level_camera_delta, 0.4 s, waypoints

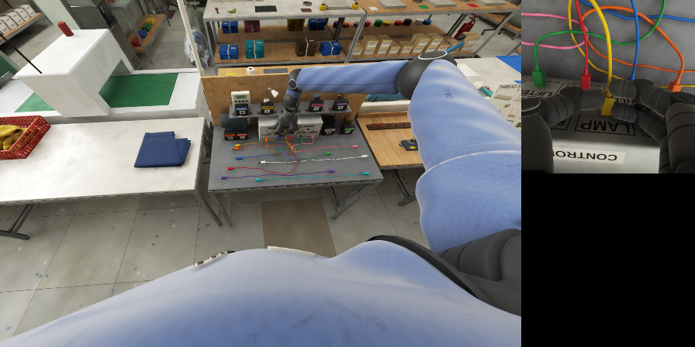R 148 791 768, -1 99 11, -99 1 -11, 5, tips 0 -15 158, 15 10 160, -15 15 160. Base. Camera 878, 0 85 52, 100 0 0

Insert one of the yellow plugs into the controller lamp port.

R500499501500500500520t500491500i500514500m500508500 B500500500
